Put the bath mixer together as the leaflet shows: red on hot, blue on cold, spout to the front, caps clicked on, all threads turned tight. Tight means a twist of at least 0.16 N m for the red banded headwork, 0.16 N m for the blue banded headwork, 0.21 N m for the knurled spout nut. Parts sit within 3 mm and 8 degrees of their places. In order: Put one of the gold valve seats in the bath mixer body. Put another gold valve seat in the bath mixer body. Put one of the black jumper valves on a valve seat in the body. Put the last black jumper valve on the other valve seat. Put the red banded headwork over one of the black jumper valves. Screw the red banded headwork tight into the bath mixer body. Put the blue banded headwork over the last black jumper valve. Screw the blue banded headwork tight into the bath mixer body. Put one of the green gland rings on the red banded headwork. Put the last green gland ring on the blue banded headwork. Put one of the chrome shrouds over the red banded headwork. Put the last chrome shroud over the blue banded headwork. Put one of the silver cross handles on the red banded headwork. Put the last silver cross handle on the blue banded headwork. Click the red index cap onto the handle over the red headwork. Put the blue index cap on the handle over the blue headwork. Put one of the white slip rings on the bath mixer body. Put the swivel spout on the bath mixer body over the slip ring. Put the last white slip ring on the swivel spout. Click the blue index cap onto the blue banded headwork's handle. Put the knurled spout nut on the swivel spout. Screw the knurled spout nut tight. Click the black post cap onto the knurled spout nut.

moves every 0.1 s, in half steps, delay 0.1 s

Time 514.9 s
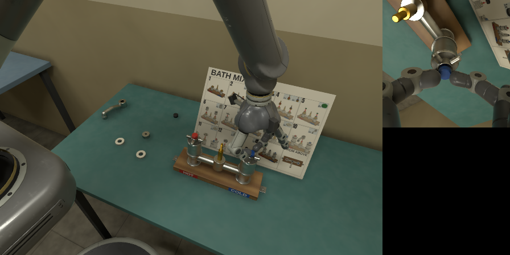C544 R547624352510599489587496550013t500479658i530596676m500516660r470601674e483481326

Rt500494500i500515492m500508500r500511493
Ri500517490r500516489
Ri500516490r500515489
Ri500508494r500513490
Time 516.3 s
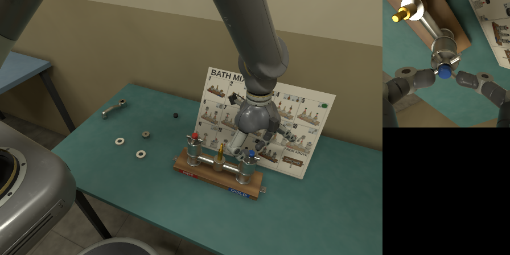C544 R547623352510599489587496550027t500473658i530621660m500523660r470625657e483481326

R485474494500506500500
R471476492500514500500t500496500m500505500
R450482491502522501500t500491500m500510500
R432488492504530501500t500492500
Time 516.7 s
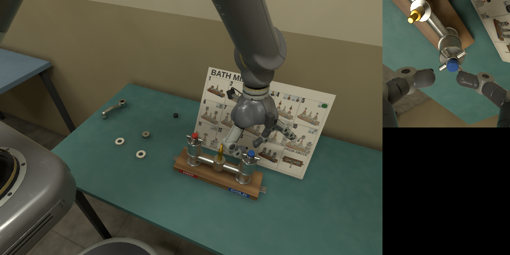C544 R540618350509599489591496541033t500471658i530621660m500527660r470625657e477475325

R419494493504538501500
R413500497502540501500
R410504504502542501500
R410508509504542500500
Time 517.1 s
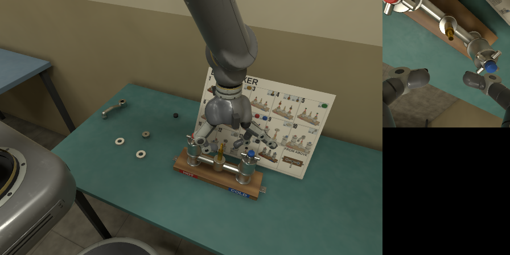C544 R521618350506599490599495510045t500465657i530621660m500533660r470625657e467469327

R410512513504542500500
R412514516504542500500
R414516521503542499500
R414516526503540499500
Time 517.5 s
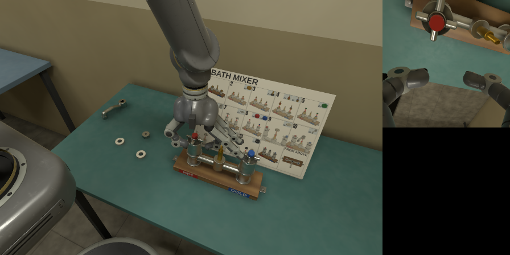C544 R501621353504600491597494477045t500465658i530621660m500533660r470625657e457466332

R414518530503540499500e468498526
R418522532503540499500e469502528
R421524535504540500500e463506537
R420526539503540497500e459510542
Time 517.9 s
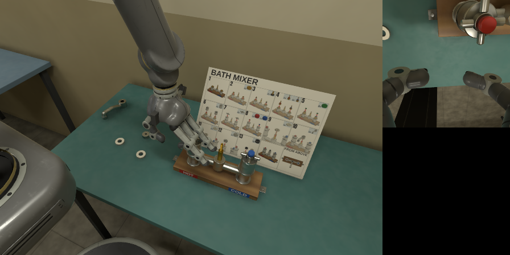C544 R483625361503600492585493448045t500465658i530621660m500533660r470625657e449467339

R421530541503538497500e457516547
R424536543503538497500e457522552
R430542545503536497500
R434550545501532498500
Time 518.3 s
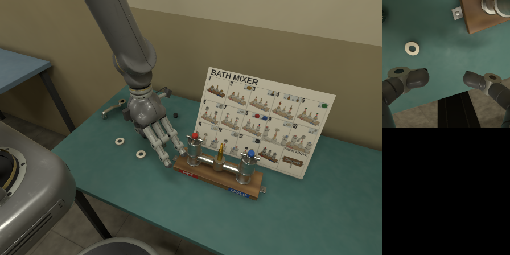C544 R468632369504600493568492427045t500465658i530621660m500533660r470625657e441470348

R445562540501528498500
R455572536503524499500
R471572525503516499500
R484564513
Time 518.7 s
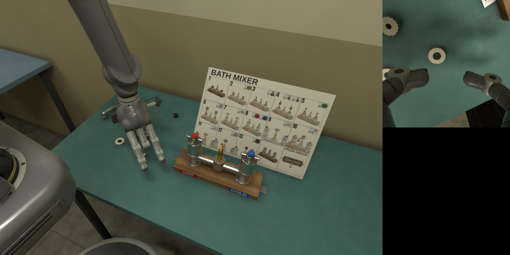C544 R456649378504600492550491414045t500465658i530621660m500533660r470625657e434484366

R493546506502502501500
R498528499
R503512499
R500502500
